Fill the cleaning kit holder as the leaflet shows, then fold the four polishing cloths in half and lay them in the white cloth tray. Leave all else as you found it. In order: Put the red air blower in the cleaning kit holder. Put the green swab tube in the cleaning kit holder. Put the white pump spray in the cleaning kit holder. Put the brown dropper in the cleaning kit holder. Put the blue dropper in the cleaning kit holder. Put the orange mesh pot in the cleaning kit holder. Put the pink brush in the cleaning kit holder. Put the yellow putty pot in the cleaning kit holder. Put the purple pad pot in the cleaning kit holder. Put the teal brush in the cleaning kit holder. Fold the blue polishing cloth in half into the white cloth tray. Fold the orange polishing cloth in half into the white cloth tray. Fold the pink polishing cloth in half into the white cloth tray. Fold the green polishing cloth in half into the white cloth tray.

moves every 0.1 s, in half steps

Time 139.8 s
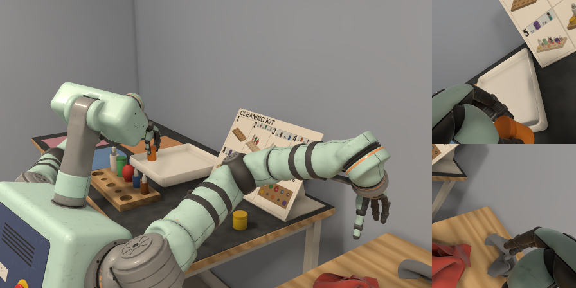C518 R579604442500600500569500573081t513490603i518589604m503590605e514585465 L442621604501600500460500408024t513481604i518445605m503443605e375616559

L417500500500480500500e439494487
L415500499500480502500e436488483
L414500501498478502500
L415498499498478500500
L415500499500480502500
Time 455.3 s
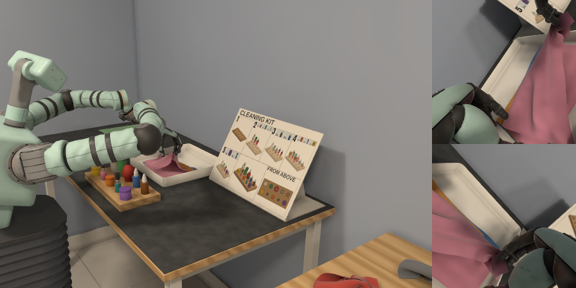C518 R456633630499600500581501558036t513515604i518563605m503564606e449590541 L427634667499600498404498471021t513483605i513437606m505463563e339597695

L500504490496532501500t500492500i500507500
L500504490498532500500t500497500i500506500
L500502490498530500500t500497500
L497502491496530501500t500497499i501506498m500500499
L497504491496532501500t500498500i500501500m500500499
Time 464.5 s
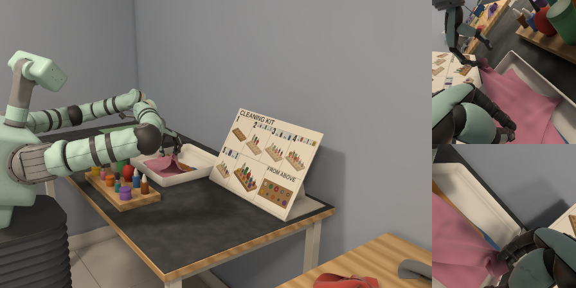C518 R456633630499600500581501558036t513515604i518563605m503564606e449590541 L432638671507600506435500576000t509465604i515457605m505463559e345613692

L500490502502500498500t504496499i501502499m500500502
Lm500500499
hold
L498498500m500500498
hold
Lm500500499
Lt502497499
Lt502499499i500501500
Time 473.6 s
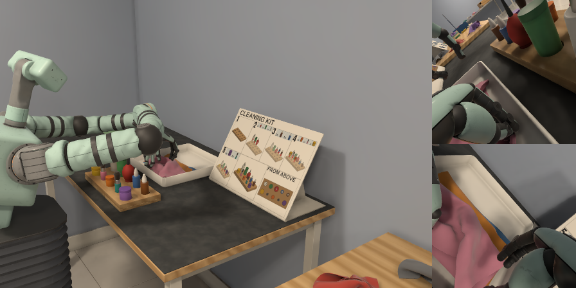C518 R452638631493600495581509558036t513515604i518563605m503564606e449592545 L429657656488599492449501586000t511458603i519462604m503461604e352623686

Li497510495
hold
L498500498
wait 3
L498498500
L498494500
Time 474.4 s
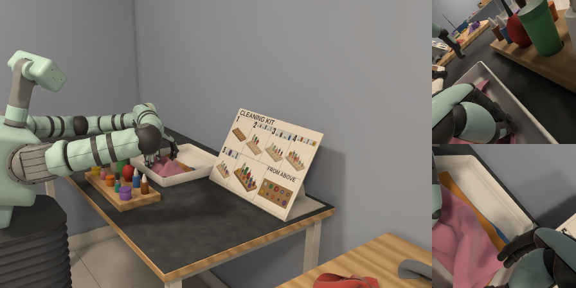C518 R452638631493600495581509558036t513515604i518563605m503564606e449592545 L429657656489599492449501586000t511457602i517461604m504461604e352623685

L498486502502502498500
L497480504503502496500
L497478504
L497478504503500496500
L497478506503500496500
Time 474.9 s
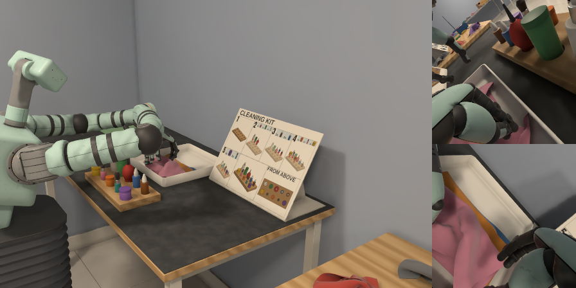C518 R452638631493600495581509558036t513515604i518563605m503564606e449592545 L429653657491599494449501586000t511457602i517461604m504461604e352621686

L497476506503500496500
L497478508503500496500
L496478510503500496500t502494498i499505498m500502499
L496480510503500496500
L499482508503500496500t502500500i500502499m501500500
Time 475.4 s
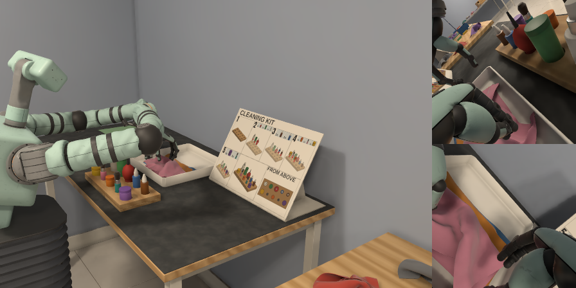C518 R452638631493600495581509558036t513515604i518563605m503564606e449592545 L429648660494600496449500586000t511458602i517460605m503460604e351618688

L499486506t501505501i501498501m500498501
L498490502500500498500t500505501i502498501
Lt500504500m499498501
Lt499504500
Li501499500
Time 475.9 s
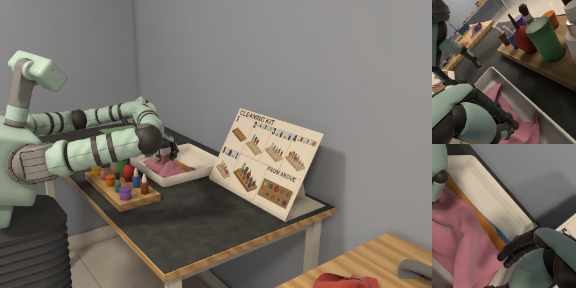C518 R452638631493600495581509558036t513515604i518563605m503564606e449592545 L429646661496600497449500586000t512459602i519459605m503460604e350617688

Lt499502500
Lt498502500m499498502
L496498499t498508501i502495502m499493503
L496500497t498517502i502486504m498487503
L496502497498500502500t498523502i502482503m498482503
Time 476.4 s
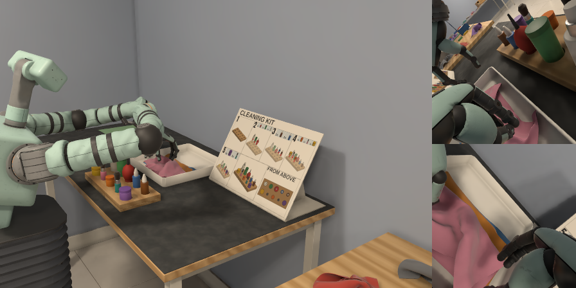C518 R452638631493600495581509558036t513515604i518563605m503564606e449592545 L429646661496600497449500586000t511464602i521454607m502455606e350617688

L497504495497502504500t499519501i499484501m499484501
L495506493497502504500t500510500i499488500m501490499
L495506495497502504500t501504500i499491499
L495506495i499494499m502499499
L495506495498502502500t501500501
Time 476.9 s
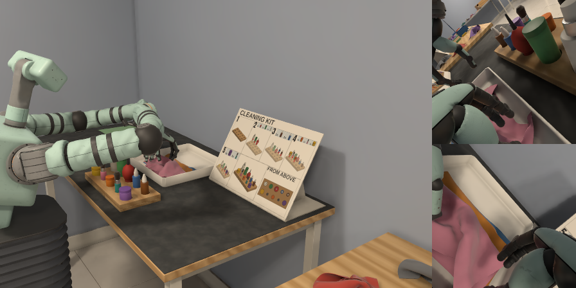C518 R452638631493600495581509558036t513515604i518563605m503564606e449592545 L428649660493600495451501587031t510482603i520439608m502440606e351619688

L495506495497502504500t501499501i499501498
L497506495t501499501i499502498
L497506495500500502500
L497506495498500502500t502499500i499501499m500501499
L496506497t501499500
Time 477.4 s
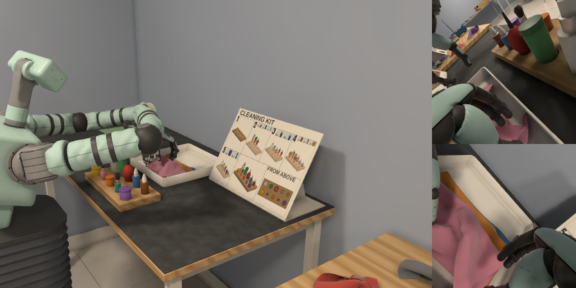C518 R452638631493600495581509558036t513515604i518563605m503564606e449592545 L428651659490599493451502587029t512481604i519440606m503440606e351620687

L496508497
L496508497500500502500
L498506498
L498506498
L496508497
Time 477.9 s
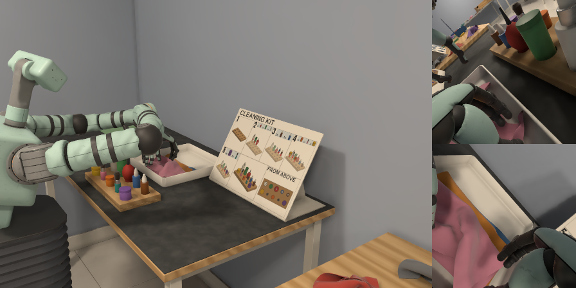C518 R452638631493600495581509558036t513515604i518563605m503564606e449592545 L427654658489599492451502587027t512481604i518440605m503441605e351621687

L496508497
L498506498
L498504498
hold
hold
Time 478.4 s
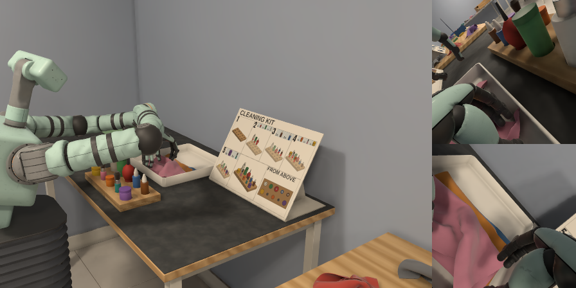C518 R452638631493600495581509558036t513515604i518563605m503564606e449592545 L427656658489599492451502587027t512481604i518441605m503441605e351623686

hold
Lt500496500i500505500m500505500
hold
Li500505500
Lt500497500i500505500m500505500
Lt500497500i500505500m500505500
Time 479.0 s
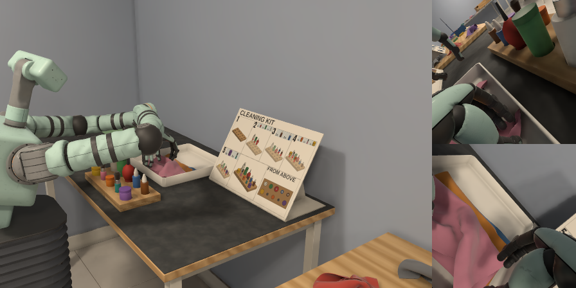C518 R452638631493600495581509558036t513515604i518563605m503564606e449592545 L427656658489599492451502587017t513476604i518447605m503447605e351623686

Li500505500m500505500
Lt500497500i500506500m500505500
Lt500497500i500506500m500505500
Lt500497500i500506500m500505500
Lt500496500i500506499m500505500
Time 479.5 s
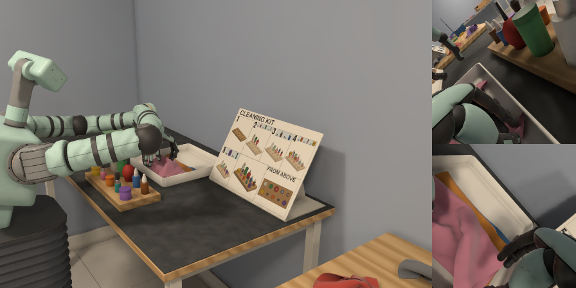C518 R452638631493600495581509558036t513515604i518563605m503564606e449592545 L427656658489599492451502587005t513472604i518455606m503455605e351623687

Lt500496500i500506499m500505500
Li500505499m500505500
Lt500496500i500504499m500505500
Lt500495500
Lt500494500i499503499
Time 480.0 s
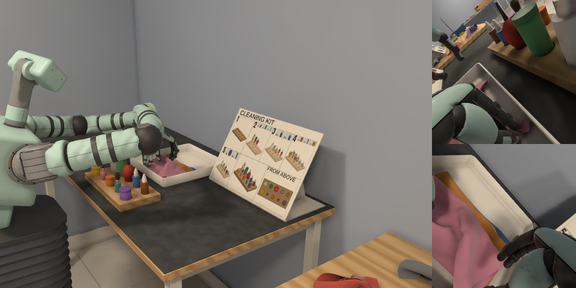C518 R452638631493600495581509558036t513515604i518563605m503564606e449592545 L427656658489599492451502587000t512470605i519460605m503460606e351623686

Lt500493499
Lt500492499
Lt500491499
Lt500493499
Lt501492497i499504498m501504497
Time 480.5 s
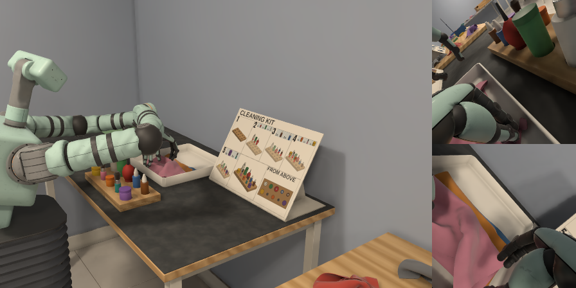C518 R452638631493600495581509558036t513515604i518563605m503564606e449592545 L427656658489599492451502587000t512467606i518461605m503459607e351623686

Lt502488495i499507497m501506497
Lt502487495i499507497m501507497
hold
hold
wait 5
L498494500
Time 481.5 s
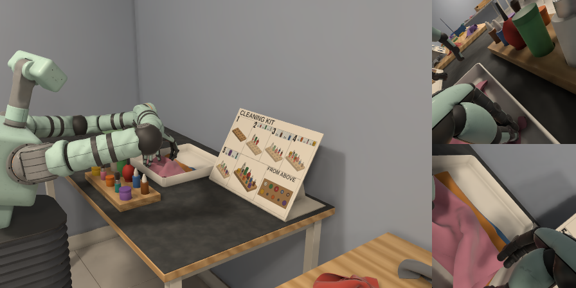C518 R452638631493600495581509558036t513515604i518563605m503564606e449592545 L427656658489599492451502587000t512467605i518462604m503460607e351623686

L498490500
L498488500
L498486502
L498484502500500498500
L500484500
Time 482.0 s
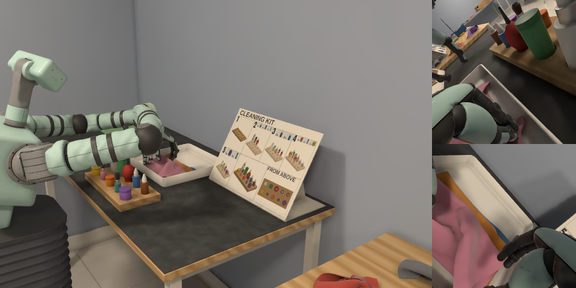C518 R452638631493600495581509558036t513515604i518563605m503564606e449592545 L427654659490599492451502587000t511467605i518462604m503460607e351621687

L500484500502502498500
L498486500
L498486500
L498486502500500498500
L498486502
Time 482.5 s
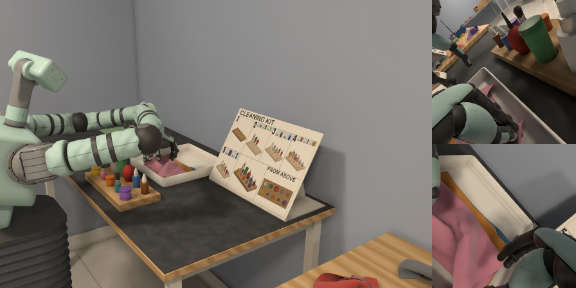C518 R452638631493600495581509558036t513515604i518563605m503564606e449592545 L428651659491599493452501588000t512467605i518462604m503460607e351620687

L498488500
L498492500
hold
hold
hold
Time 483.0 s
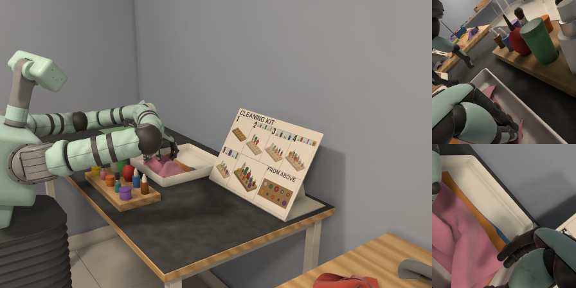C518 R452638631493600495581509558036t513515604i518563605m503564606e449592545 L428649659491599493452501588000t512466605i518462604m503461607e351619687

hold
hold
hold
hold
hold
hold
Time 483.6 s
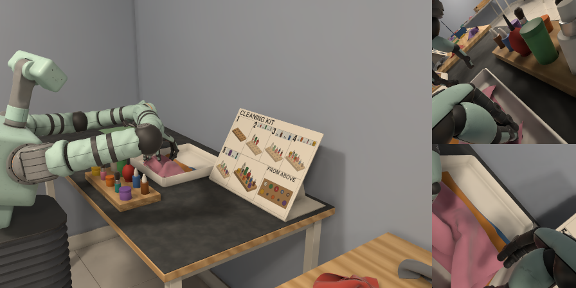C518 R452638631493600495581509558036t513515604i518563605m503564606e449592545 L428649659491599493452501588000t512466605i518462604m503461607e351619687

hold
hold
hold
hold
hold
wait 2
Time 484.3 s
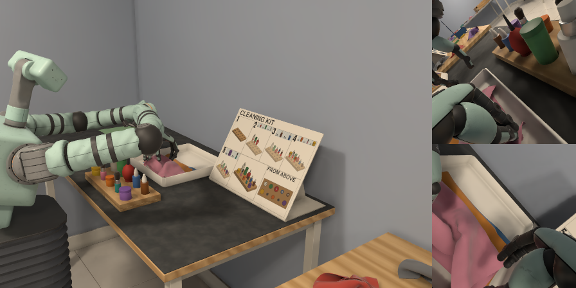C518 R452638631493600495581509558036t513515604i518563605m503564606e449592545 L428649659491599493452501588000t512466605i518462604m503461607e351619687

hold
hold
hold
hold
hold
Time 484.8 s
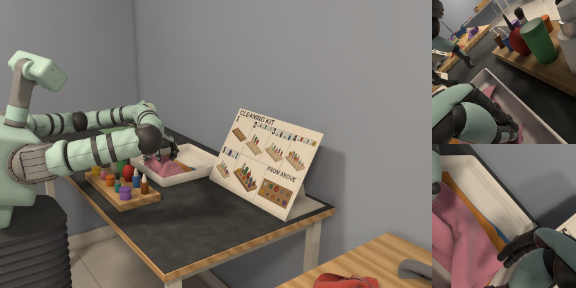C518 R452638631493600495581509558036t513515604i518563605m503564606e449592545 L428649659491599493452501588000t512466605i518462604m503461606e351619687

hold
hold
hold
hold
hold
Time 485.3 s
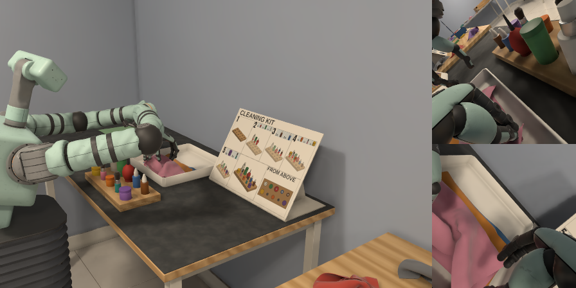C518 R452638631493600495581509558036t513515604i518563605m503564606e449592545 L428649659491599493452501588000t512466605i518462604m503461606e351619687

hold
hold
hold
hold
hold
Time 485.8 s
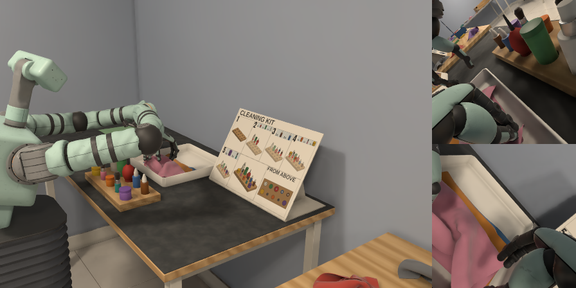C518 R452638631493600495581509558036t513515604i518563605m503564606e449592545 L428649659491599493452501588000t512466605i518462604m503461607e351619687

hold
hold
hold
hold
hold
L498496500
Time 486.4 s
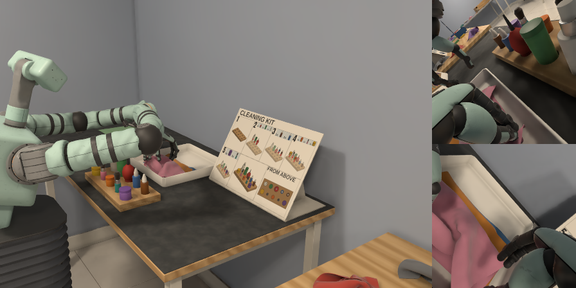C518 R452638631493600495581509558036t513515604i518563605m503564606e449592545 L428649659491599493452501588000t512466605i518462604m503461607e351619687

L499496504502500498500
L499494508503500496500
L500494512
L499494516503502496500
L499494518503502494500
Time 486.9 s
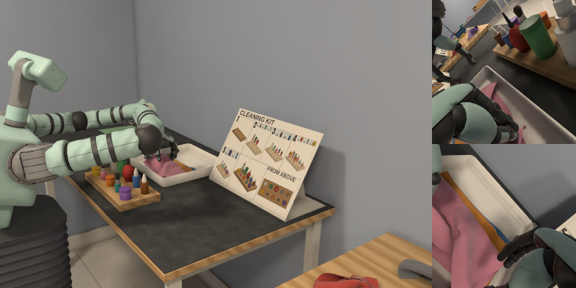C518 R452638631493600495581509558036t513515604i518563605m503564606e449592545 L428649663494600496453501588000t512466605i518462604m503461607e351618687

L500494520503502494500
L500494520505502497500
L499492520505502497500
L499492520503502494500
L501492518503502494500
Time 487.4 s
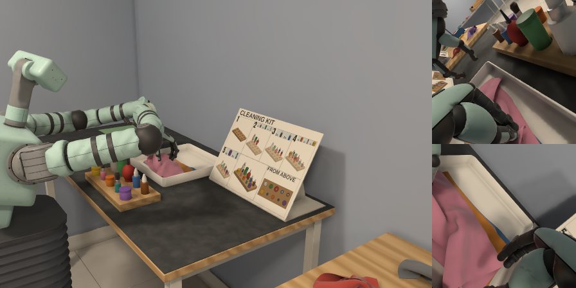C518 R452638631493600495581509558036t513515604i518563605m503564606e449592545 L429648669498600499455500589000t512466605i518462604m503461607e350618688

L500494520503502494500
L500494520505502495500
L499494518
L499494516503500496500
L500494514503502496500
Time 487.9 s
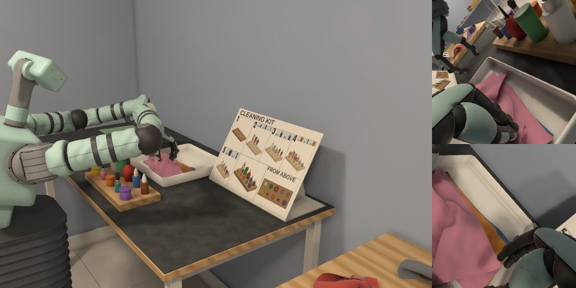C518 R452638631493600495581509558036t513515604i518563605m503564606e449592545 L430647675502600502456500590000t512466605i518462604m503461607e350617688

L498494510
L499494504502500498500
hold
hold
hold
R498496500500496500500
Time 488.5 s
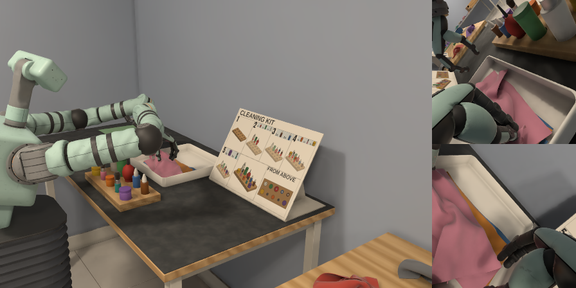C518 R452638631493600495581509558036t513515604i518563605m503564606e449592545 L430647676503600503456499590000t512466605i518462604m503461607e350616688

R496496499502492500500
R496498501502484500500
R493498503502478500500
R493500503502472502500
R493500503502470502500
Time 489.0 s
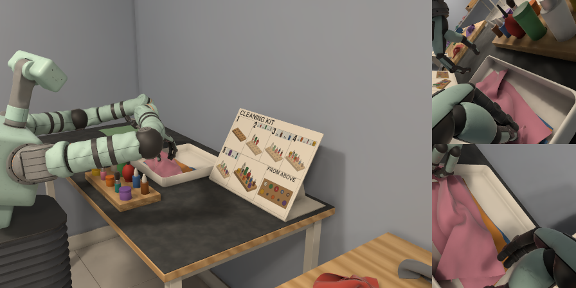C518 R451638632493600495569509571036t513515604i518563605m503564606e450595543 L430647676503600503456499590000t512466605i518462604m503461607e350616688

R493500503504468503500
R491500505504468503500
R491500505502468502500
R493498505502468502500
R491500505504470503500
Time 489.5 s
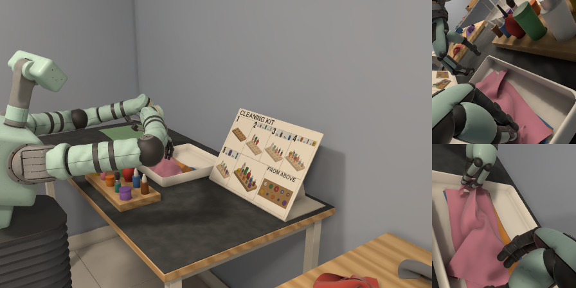C518 R449639633493600494544508589036t513515604i518563605m503564606e451600541 L430647676503600503456499590000t512466605i518462604m503461607e350616688

R491500505504470503500
R493500505502468502500
R493500505502468502500
R491500503504470503500
R491500503504468503500
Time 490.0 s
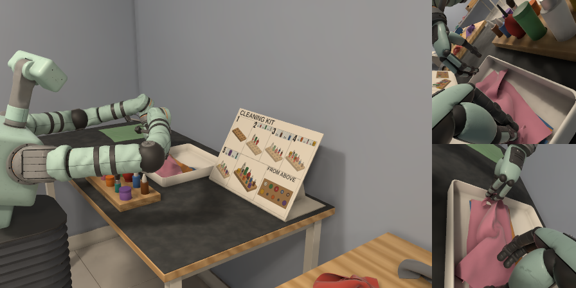C518 R447640635492600495515507599036t513515604i518563605m503564606e451604541 L430647676503600503456499590000t512466605i518462604m503461607e350616688

R493500503502468502500
R493500505502468502500
R491502505504470503500
R491500505504470503500
R493500503502468500500
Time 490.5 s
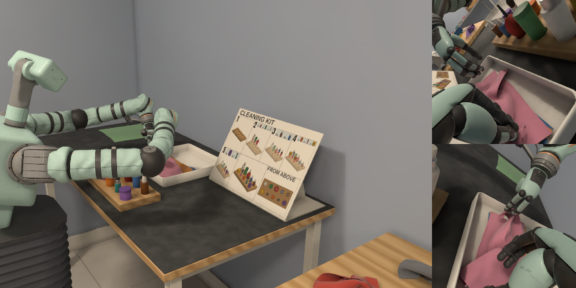C518 R446641637491599494484504599036t513515604i518563605m503564606e451609544 L430647676503600503456499590000t512466605i518462604m503461607e350616688

R493502503502468502500
R491508507501468504500
R488510508501470504500
R488512508502470502500
R489512506502468502500
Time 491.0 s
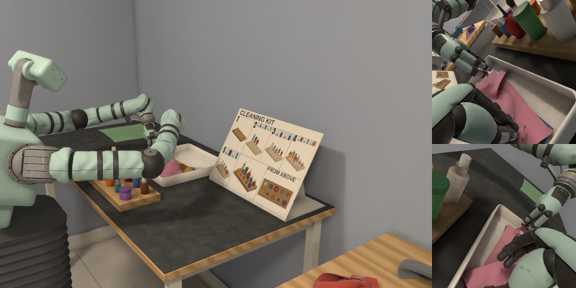C518 R444644639490599493455502589036t513515604i518563605m503564606e449613551 L430647676503600503456499590000t512466605i518462604m503461607e350616688

R489512504501468504500
R491514505503472505500
R493516505502478502500
R493518503500484502500
R494520501
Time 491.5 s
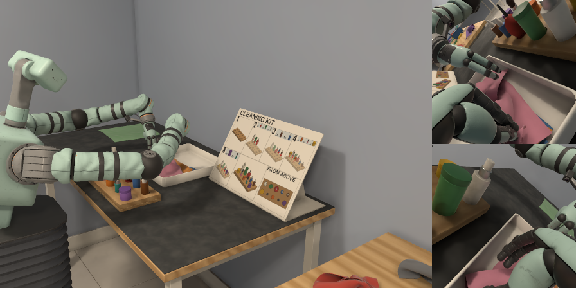C518 R442649640489599492435499576036t513515604i518563605m503564606e447617558 L430647676503600503456499590000t512466605i518462604m503461607e350616688

R496522499500498500500
R496522497
R498518498500498498500
R498512498
R498506498
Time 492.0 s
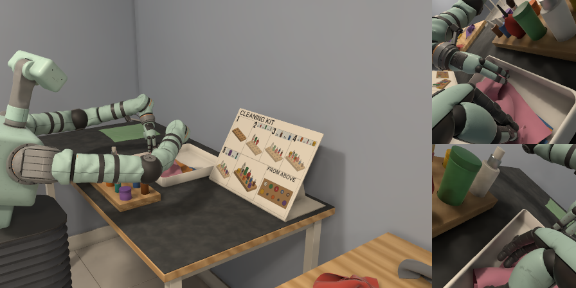C518 R441655640489599492433499574036t513515604i518563605m503564606e446621558 L430647676503600503456499590000t512466605i518462604m503461607e350616688

hold
hold
hold
Rt499505500i500496500m500494499
hold
Ri500496500
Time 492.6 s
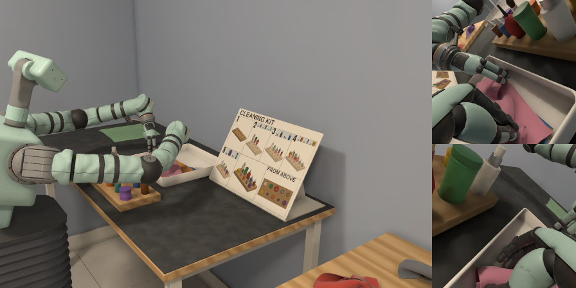C518 R441655640489599492433499574028t512519604i518560605m503559605e446621558 L430647676503600503456499590000t512466605i518462604m503461607e350616688

Rt500504500i500496500m500495500
Rt500504500i500496500
Rt500504500i500496500m500496500
Rt500504500i500496500m500495500
Rt500504500i500496500m500495500
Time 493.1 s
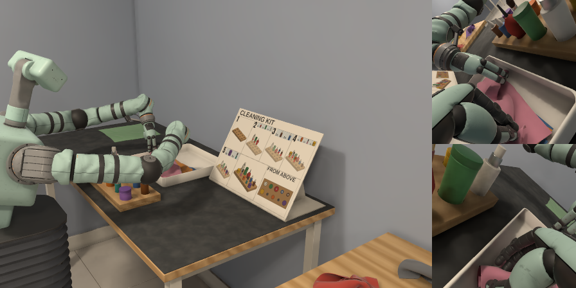C518 R441655640489599492433499574017t513524605i518554605m504553605e446621558 L430647676503600503456499590000t512466605i518462604m503461607e350616688

Rt500504500i500496500m500495500
Rt500505500i500496500m500495500
Rt500505500i500496500m500495500
Rt500505500i500496500m500495500
Rt500505500i500496500m500495500
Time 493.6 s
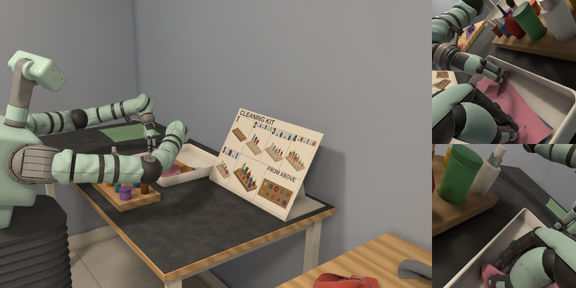C518 R441655640489599492433499574006t513529605i518549605m503546605e446621558 L430647676503600503456499590000t512466605i518462604m503461607e350616688

Rt500505500i500495500m500495500
Rt500506500i500495500m500494500
Rt500507500i500494500m500493499
Ri500493499
Rt500503498i500492498m500496498
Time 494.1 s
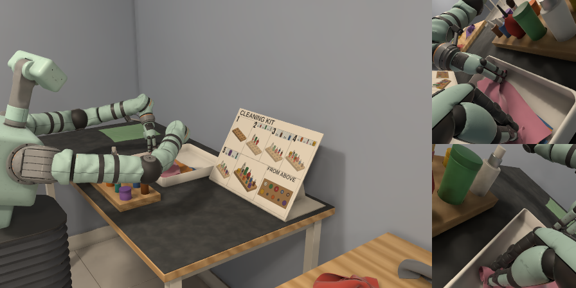C518 R441655640489599492433499574000t513531607i519545606m503543608e446621558 L430647676503600503456499590000t512466605i518462604m503461607e350616688

Rt500510497i499494498m501495497
Rt501516496i498491497m501492497
Rt501520494i498491496m501492496
hold
hold
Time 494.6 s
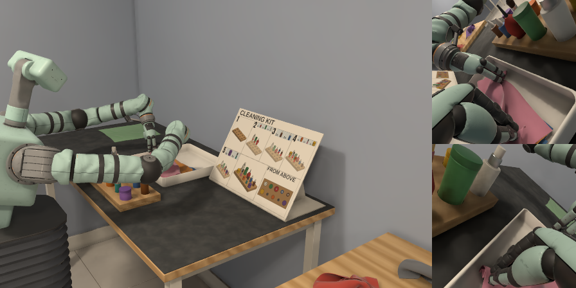C518 R441655640489599492433499574000t512533606i517541605m503543607e446621558 L430647676503600503456499590000t512466605i518462604m503461607e350616688

Rt501517495
hold
hold
hold
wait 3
Ri500494498
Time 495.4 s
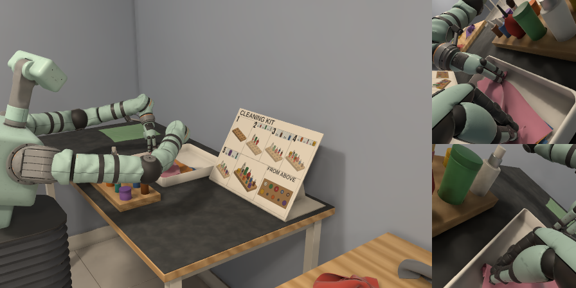C518 R441655640489599492433499574000t512535606i517540604m503543608e446621558 L430647676503600503456499590000t512466605i518462604m503461607e350616688

hold
hold
R498496500
R498492498502500500500t501516495
R498490498
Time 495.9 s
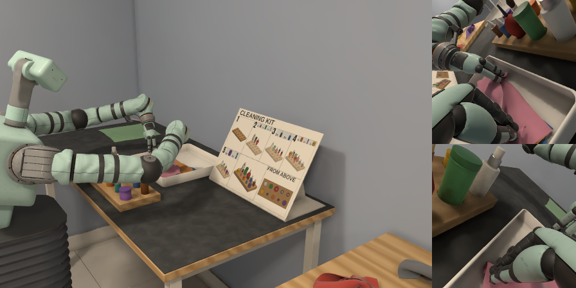C518 R441655640489599492433498574000t512535606i518540605m503543608e446621558 L430647676503600503456499590000t512466605i518462604m503461607e350616688

R501488496502500498500
R503484496
R502482498503500496500
R500484498
R501484496
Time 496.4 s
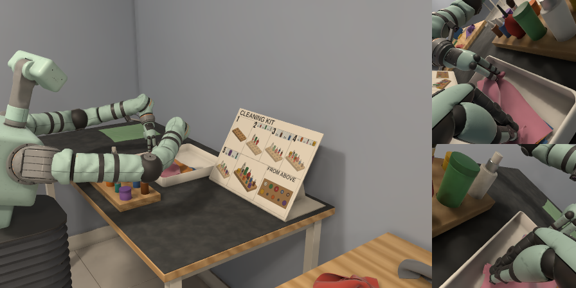C518 R442651640491599494433499574000t512535606i518540605m503543608e446619557 L430647676503600503456499590000t512466605i518462604m503461607e350616688

R503484496502500498500
R503484496503500496500
R501484496
R501484496500500498500
R502484498502500498500
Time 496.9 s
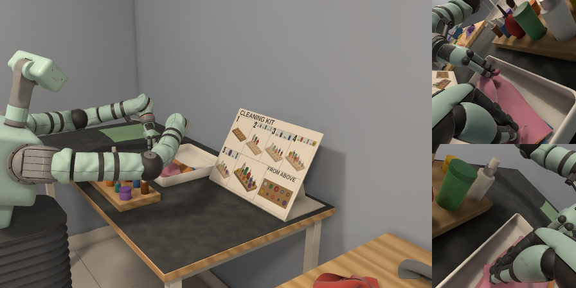C518 R443648640493600495433499574000t512535606i518540605m503543608e447617556 L430647676503600503456499590000t512466605i518462604m503461607e350616688

R500486498502500498500
hold
R498494498
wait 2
R498498498
hold
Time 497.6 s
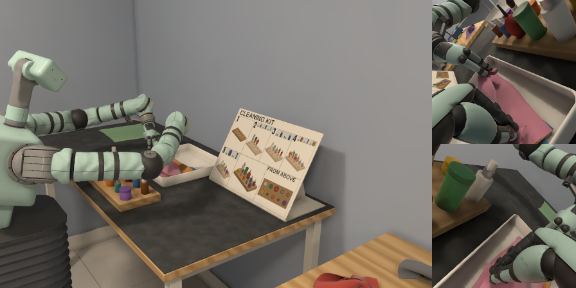C518 R444646640494600496433499574000t512535606i518540605m503543608e447616556 L430647676503600503456499590000t512466605i518462604m503461607e350616688

hold
R501494496500502498500 L496494497
R505492497 L496488497500498498500
R511486496503502496500 L498480498500496498500
R516482493505502495500 L499474496500494498500
R524476490505504493500 L499466494500494498500
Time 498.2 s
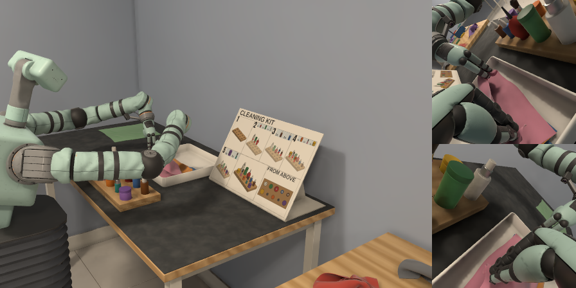C518 R447644639496600498434499575000t512535606i518540605m503543608e448615555 L430643676504600503454499589000t512466605i518462604m503461607e349615689

R528472489506506491500 L499460494501492496500
R528468489506506491500 L499456494501492496500
R528464489506506491500 L497454493500492498500
R524460490506506491500 L495452495500490498500
R518456489505508493500e504474490 L495452495501486496500
